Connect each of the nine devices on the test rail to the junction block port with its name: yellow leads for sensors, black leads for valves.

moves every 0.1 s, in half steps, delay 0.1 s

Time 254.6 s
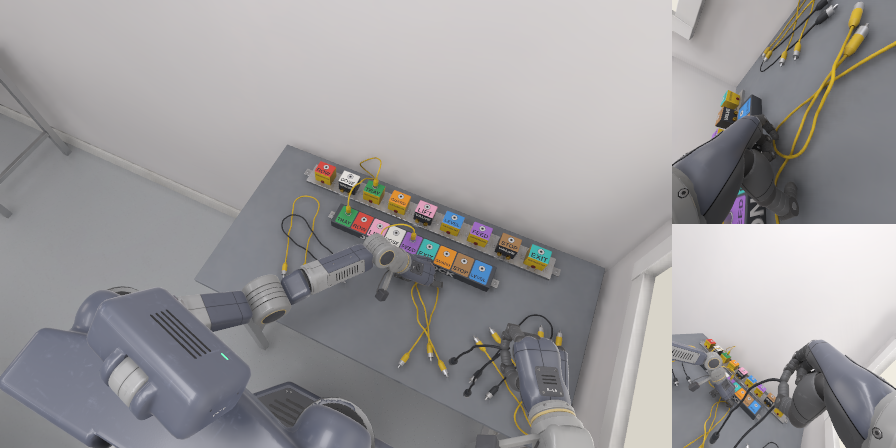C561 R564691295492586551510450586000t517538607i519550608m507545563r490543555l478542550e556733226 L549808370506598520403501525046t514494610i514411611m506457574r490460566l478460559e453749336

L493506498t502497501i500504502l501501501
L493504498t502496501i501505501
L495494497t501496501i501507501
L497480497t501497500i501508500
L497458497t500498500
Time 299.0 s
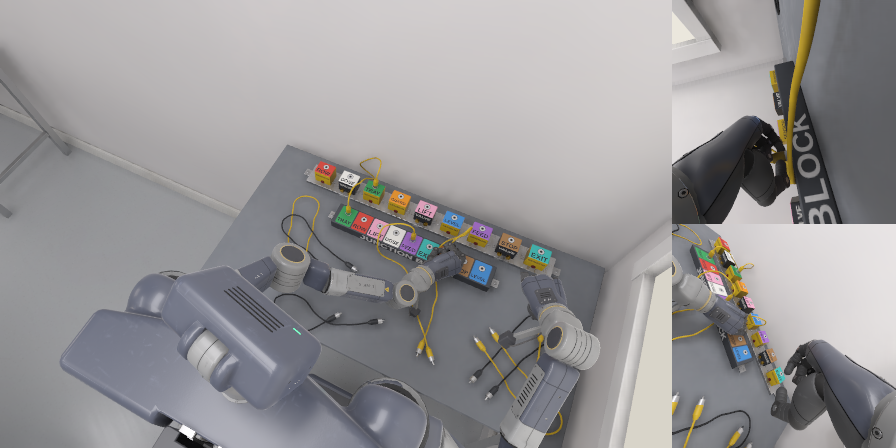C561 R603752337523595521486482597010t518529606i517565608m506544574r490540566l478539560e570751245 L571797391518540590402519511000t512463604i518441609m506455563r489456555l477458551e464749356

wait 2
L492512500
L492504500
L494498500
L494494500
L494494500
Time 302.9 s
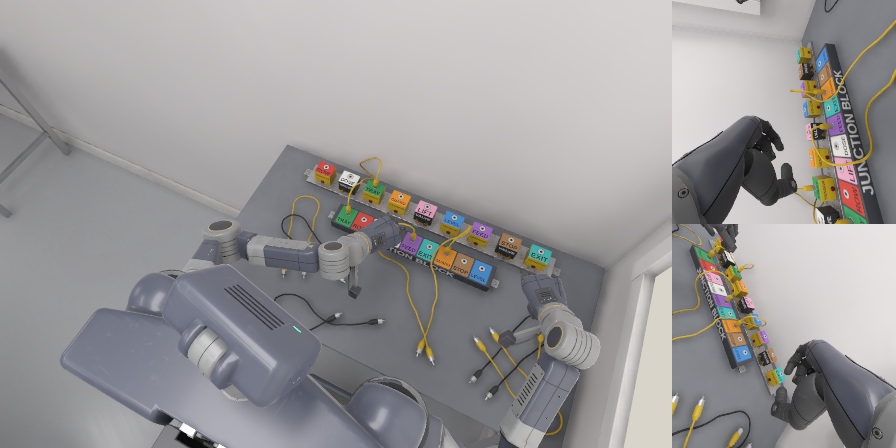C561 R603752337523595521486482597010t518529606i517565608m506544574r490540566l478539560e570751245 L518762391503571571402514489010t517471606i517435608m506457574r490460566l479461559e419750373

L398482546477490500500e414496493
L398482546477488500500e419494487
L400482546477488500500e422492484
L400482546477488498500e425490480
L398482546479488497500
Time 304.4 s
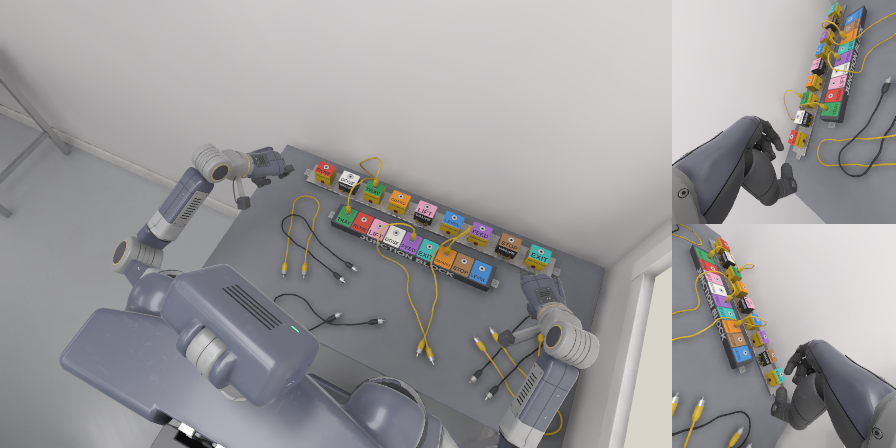C561 R603752337523595521486482597010t518529606i517565608m506544574r490540566l478539560e570751245 L452751421498596527409509461010t517471606i517435608m506457574r490460566l479461559e376744360

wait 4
L500500498
hold
hold
hold
R496502501500498500500
R484512508494490501500
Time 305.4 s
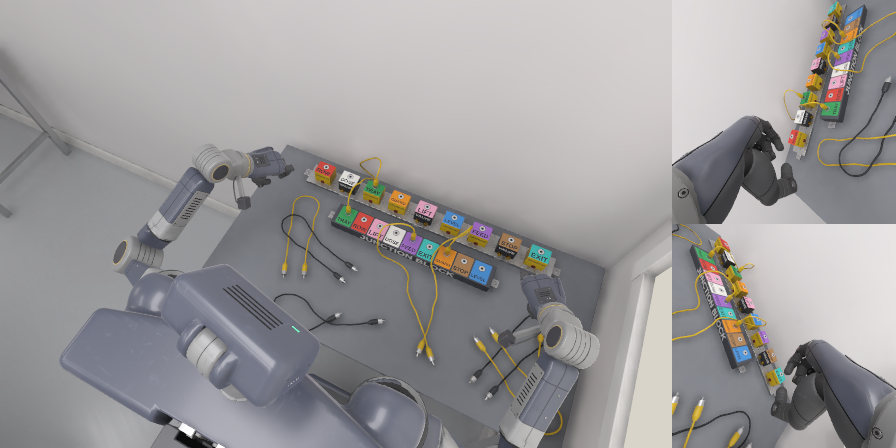C561 R602752337523595521485482597010t518529606i517565608m506544574r490540566l478539560e570752245 L452751421498596527409509460010t517471606i517435608m506457574r490460566l479461559e376744360

R462528522487478505500e516486515
R438548532480462509500e524478523 L500500498
R414566536474448511500e529472534
R397578532468436512500e533466548
R389582517463430516500e535460559
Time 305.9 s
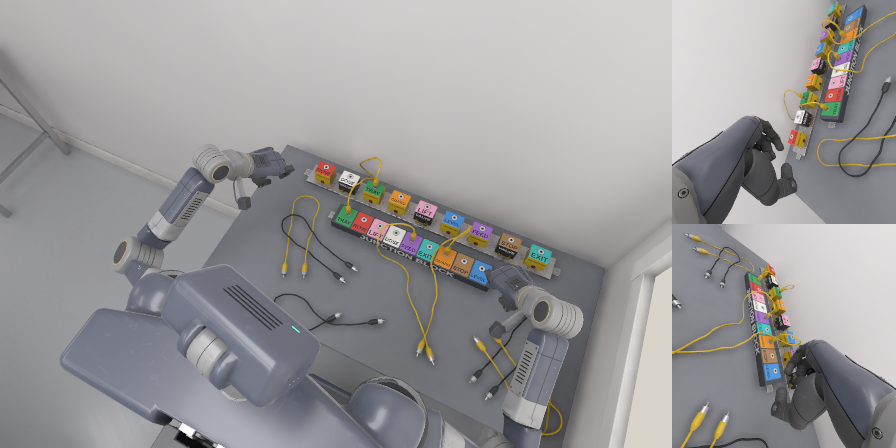C561 R583767345509599506448500585010t518529606i517565608m506544574r490540566l478539560e577745253 L453751421498596527409509460010t517471606i517435608m506457574r490460566l479461559e376744360

R388580499461426518500e535454567
R397574483459426518500e531450575
R412562470460430520500e523448583
R434548465464438519500e515446585
R452534465468446518500e508448581
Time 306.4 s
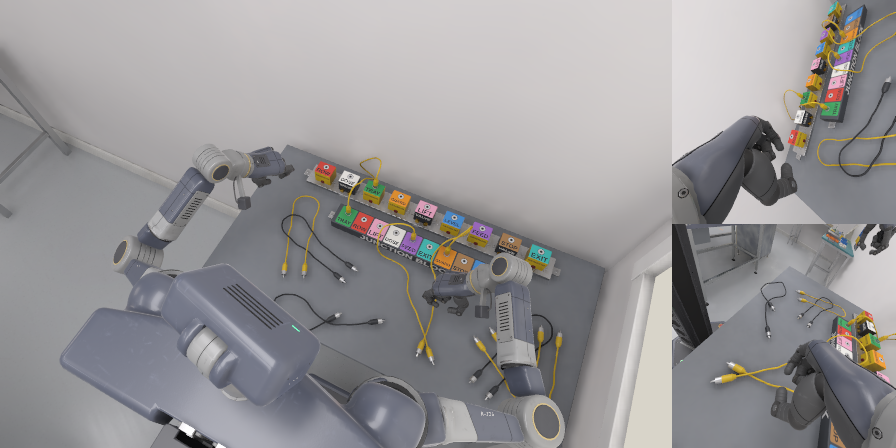C561 R557786339499595469405509531010t518529606i517565608m506544574r490540566l478539560e584731274 L452751421498596527409509460010t517471606i517435608m506457574r490460566l479461559e376744360

R469522468473456515500e501454578
R484510477478466512500e496460567
R492504484482474511500e492468558
R495500489487482507500e491476546
R499498494493490504500e493484529
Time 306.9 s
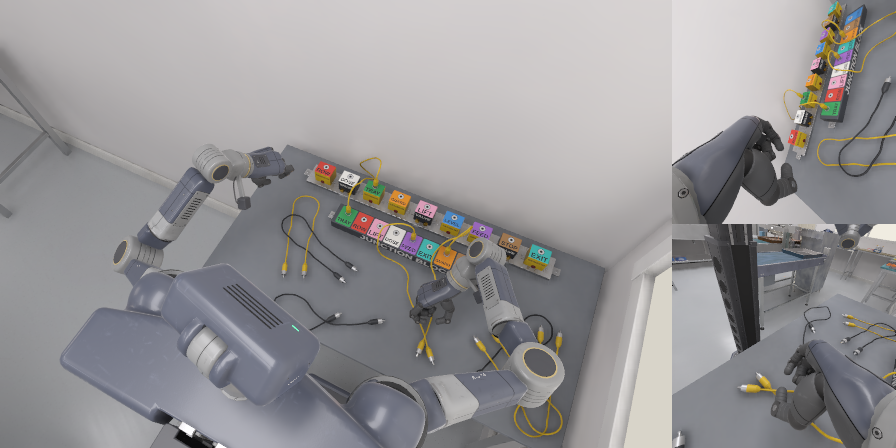C561 R552789333501587451400501499010t518529606i517565608m506544574r490540566l478539560e584721291 L452751421498596527409509460010t517471606i517435608m506457574r490460566l479461559e376744360

hold
hold
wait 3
R501500498
hold
hold
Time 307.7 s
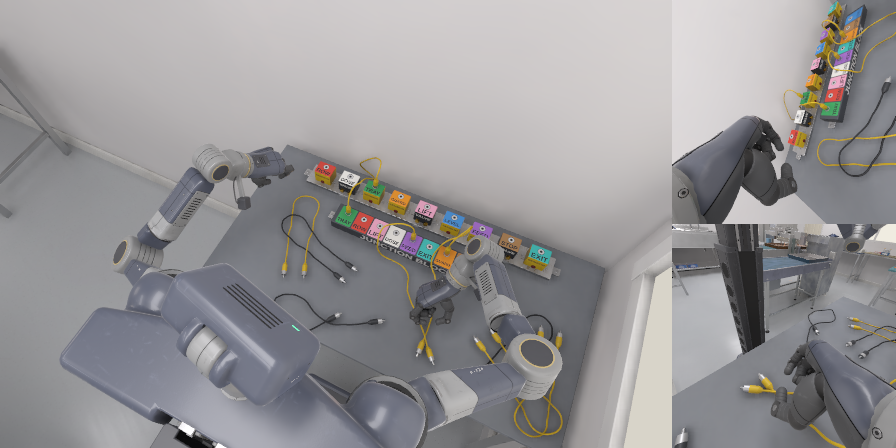C561 R553789333501586450400500497010t518529606i517565608m506544574r490540566l478539560e583720292 L452751421498596527409509460010t517471606i517435608m506457574r490460566l479461559e376744360

hold
R499500496
R498502490500504500500
R495506481500512500500e506524466
R495506472502518501500e507542445
R496504468504524501500e505550429
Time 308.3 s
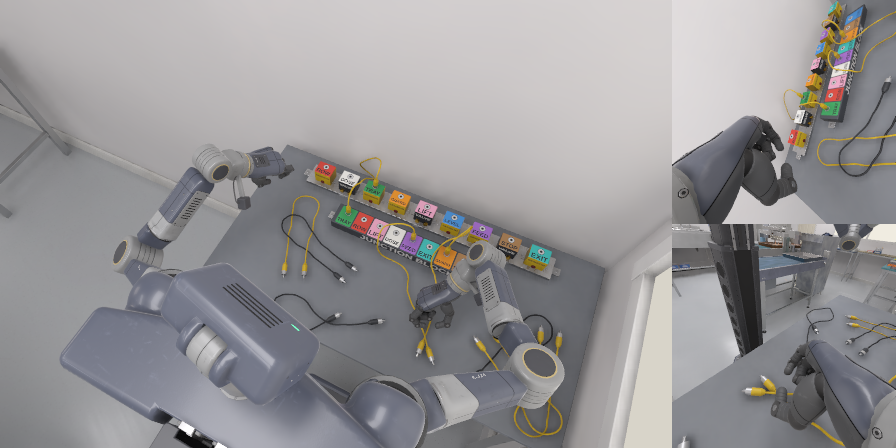C561 R552790329496587451400499508010t518529606i517565608m506544574r490540566l478539560e585725284 L452752421498596527409509460010t517471606i517435608m506457574r490460566l479461559e376744360

R497502470506532499500e498556416
R498496474509538496500e488562410
R503490481511544495500e479562406
R511484487513546495500e470560413
R518480489515546492500e462554423
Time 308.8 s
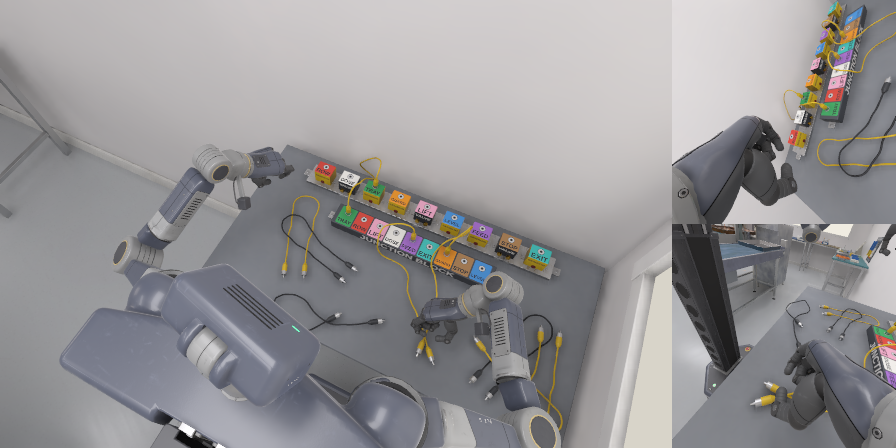C561 R552789324483591463409501542010t518529606i517565608m506544574r490540566l478539560e580741259 L452751421498596527409509460010t517471606i517435608m506457574r490460566l479461559e376744360

R521478493513544493500e461546435
R521480495511538493500e466538453
R517484496507528496500e471528468
R509490496503516497500e484514484
R501496498502506500500
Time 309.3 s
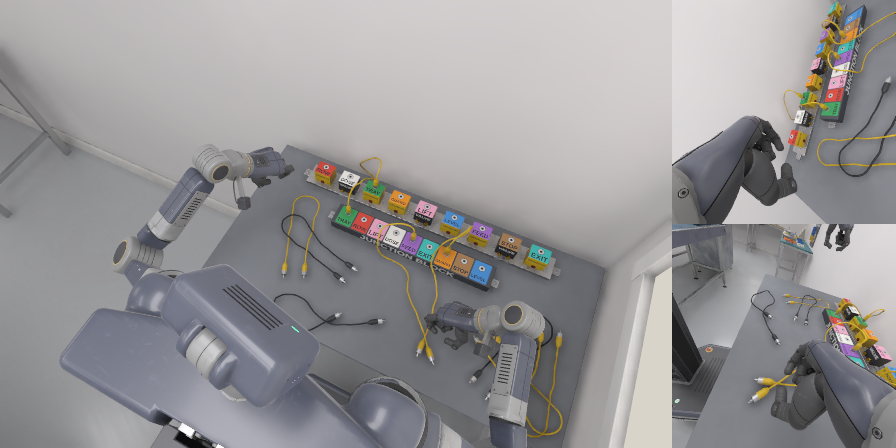C561 R557785323479595477427500569010t518529606i517565608m506544574r490540566l478539560e571751247 L452751421498596527409509460010t517471606i517435608m506457574r490460566l479461559e376744360

hold
hold
hold
Rt504501501i500503502m500500501
Rt525514502i498521509m499502517r500499505l501500501
Rt542532495i502550506m497527544r498507531l500500516
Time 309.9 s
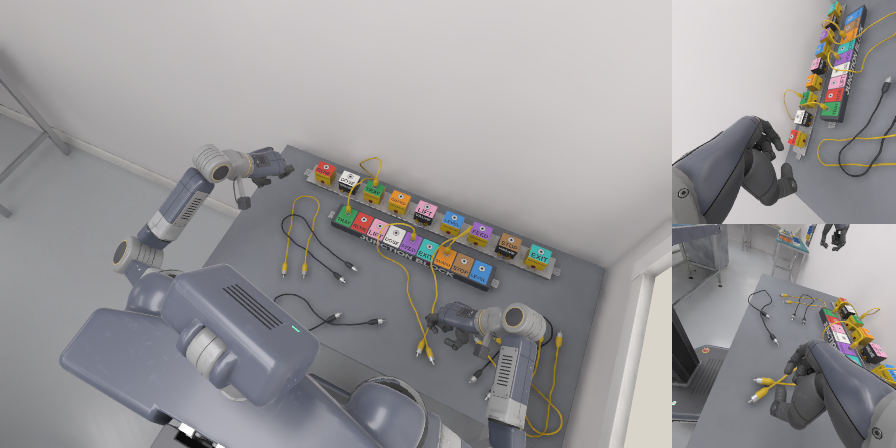C561 R557785324478595477427500569010t526532608i517572612m506543579r490540568l479539560e571751247 L452751421498596527409509460010t517471606i517435608m506457574r490460566l479461559e376744360

Rt542548482i508566490m497579543r494547553l492522540
Rt520554470i507549484m499598513r491592532l482564536
Rt497545471i508526483m501579481r494590501l481576510
Rt489527480i504509492r500556477l489558485
Rt494510491i501500500m501510491l497523485
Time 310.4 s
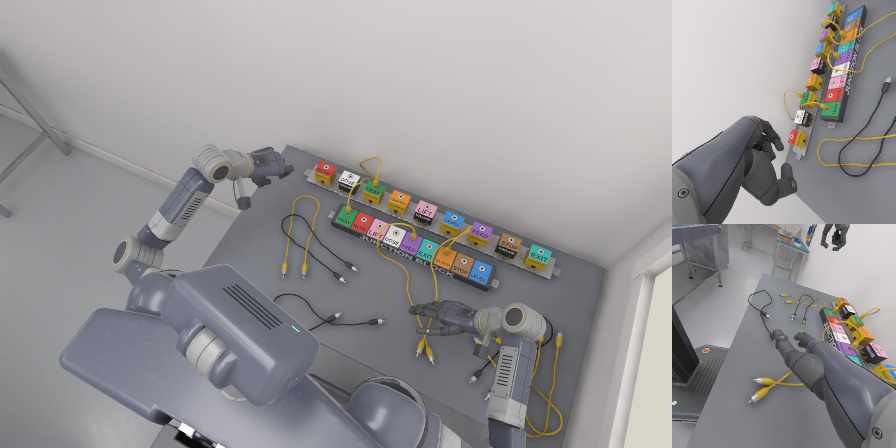C561 R557785324478595477427500568031t562600575i526641599m504651605r482637605l460614594e571751247 L452751421498596527409509460010t517471606i517435608m506457574r490460566l479461559e376744360

Rt497494505i494478519m499479514r501498501l500505495
Rt494478514i491445529m499427519r503452520l502481511
Rt483464514i492420522m501400485r506410501l511439510
Rt471456502i497436507m503423456r507413461l516424482
Rt472465495i501465498m502467458r505452451l513446459
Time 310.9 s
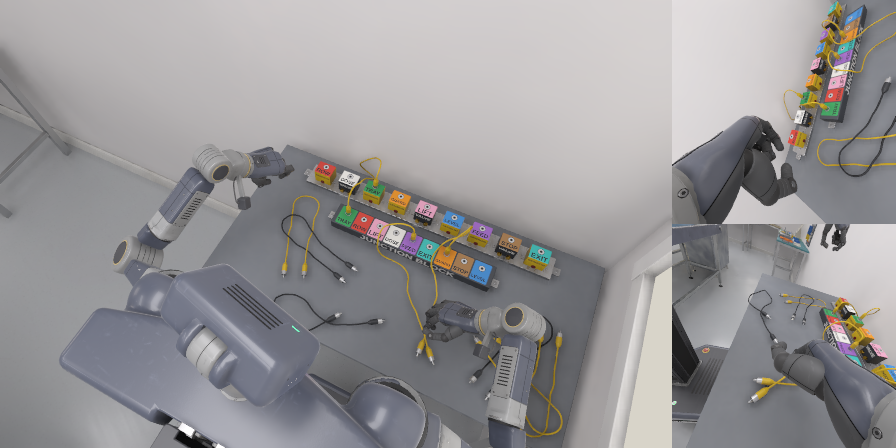C561 R557785324478595477427500569000t542568588i516564628m505550597r488551601l469557597e571751247 L452751421498596527409509460010t517471606i517435608m506457574r490460566l479461559e376744360

Rt481478494i501488498l509481464
Ri500496499m500498493
Rt496497497m500500495r500500494l501500495
R497504495t497497499i500495499
R491514490t498498499
